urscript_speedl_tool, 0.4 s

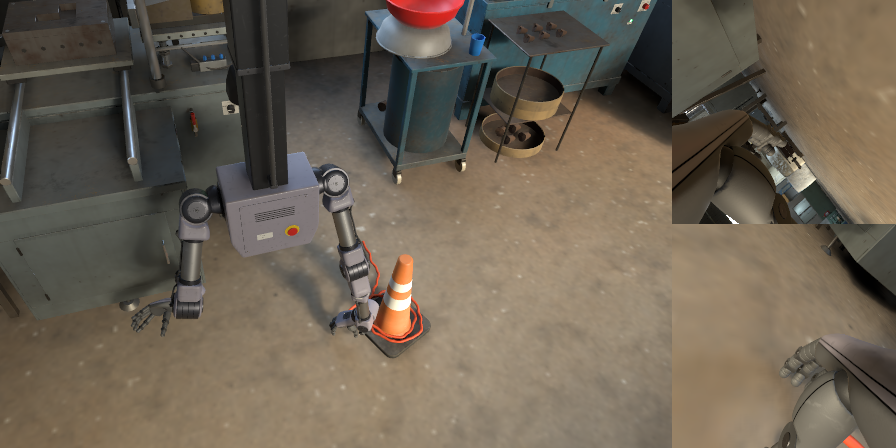R 119 1974 1218, 10 100 3, -97 9 23, 80, tips 15 -1 124, 25 94 125, 5 94 125, -15 94 122, -38 92 108. L -638 1746 1068, -27 15 -95, 94 -19 -29, 96, tips 15 12 123, 26 -105 124, 5 -106 125, -16 -106 122, -40 -102 103. Base. Camera 2003, 3 72 69, 100 -4 0

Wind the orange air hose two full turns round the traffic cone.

speedl(in_tool([-0.002, 0.033, -0.003, 0.00, 0.00, 0.00]), a=5) # right
rq_move(42) # right
set_thumb([0.000, 0.000, 0.000]) # right
set_index([0.000, 0.000, 0.000]) # right
set_middle([0.000, 0.000, 0.000]) # right
set_ring([0.000, 0.000, 0.000]) # right
set_little([0.000, 0.000, 0.000]) # right
speedl(in_tool([0.000, 0.000, 0.000, 0.00, 0.00, 0.00]), a=5) # left
rq_move(0) # left
set_thumb([0.000, 0.000, 0.000]) # left
set_index([0.000, 0.000, 0.000]) # left
set_middle([0.000, 0.000, 0.000]) # left
set_ring([0.000, 0.000, 0.000]) # left
set_little([0.000, 0.000, 0.000]) # left
set_base([0.000, 0.000, 0.000])
